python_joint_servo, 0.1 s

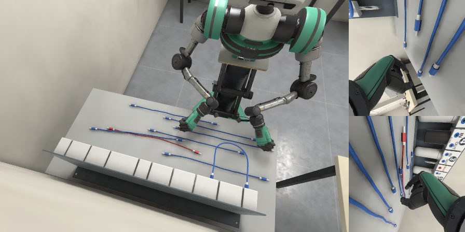R joints 20 30 -44 106 -29 -94 18, 467 -263 55, 3 -81 -59, 100 5 -2, 14, tips 15 26 125, 15 68 125, 6 44 74, -10 40 66, -22 39 59. L joints 25 27 -52 104 -27 -101 22, 460 229 55, -1 80 -59, -100 2 4, 15, tips 15 -26 124, 15 -67 125, 6 -43 74, -10 -40 66, -21 -39 59. Torso joints 303. Base. Camera 891 -154 1022, -43 -14 -89, -27 96 -2
right.servo_j([0.341, 0.517, -0.772, 1.858, -0.505, -1.640, 0.314])
right.gripper.move(0.014)
right.move_thumb(0.015, 0.026, 0.125)
right.move_index(0.015, 0.068, 0.125)
right.move_middle(0.006, 0.044, 0.074)
right.move_ring(-0.010, 0.040, 0.066)
right.move_little(-0.022, 0.039, 0.059)
left.servo_j([0.441, 0.477, -0.904, 1.821, -0.470, -1.759, 0.377])
left.gripper.move(0.015)
left.move_thumb(0.015, -0.026, 0.124)
left.move_index(0.015, -0.067, 0.125)
left.move_middle(0.006, -0.043, 0.074)
left.move_ring(-0.010, -0.040, 0.066)
left.move_little(-0.021, -0.039, 0.059)
torso.move(0.303)
base.move(0.000, 0.000, 0.000)

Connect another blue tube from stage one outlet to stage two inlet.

right.servo_j([0.327, 0.503, -0.787, 1.800, -0.527, -1.597, 0.356])
right.move_index(0.015, 0.068, 0.126)
right.move_middle(0.006, 0.043, 0.074)
right.move_little(-0.021, 0.039, 0.059)
left.servo_j([0.426, 0.464, -0.916, 1.761, -0.486, -1.712, 0.417])
left.move_thumb(0.015, -0.025, 0.124)
left.move_ring(-0.010, -0.040, 0.067)
